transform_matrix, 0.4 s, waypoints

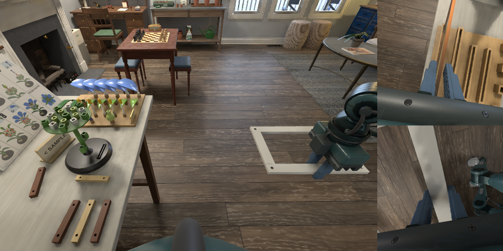R 376 -331 144, -1 0 -100, -100 0 1, 26. L 227 816 130, 49 4 -87, 1 -100 -5, 13. Base. Head 0 42. Camera 113 0 534, 74 0 -67, 0 -100 0
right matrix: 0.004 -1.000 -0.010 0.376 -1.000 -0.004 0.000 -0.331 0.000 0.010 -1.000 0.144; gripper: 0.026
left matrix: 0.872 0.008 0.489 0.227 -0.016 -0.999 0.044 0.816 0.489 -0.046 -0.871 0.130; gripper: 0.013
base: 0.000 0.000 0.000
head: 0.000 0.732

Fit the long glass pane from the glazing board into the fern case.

right matrix: 0.004 -1.000 0.000 0.376 -1.000 -0.004 0.000 -0.331 0.000 0.000 -1.000 0.146; gripper: 0.018
left matrix: 0.872 0.009 0.489 0.227 -0.014 -0.999 0.043 0.816 0.489 -0.044 -0.871 0.130; gripper: 0.002
head: 0.001 0.732
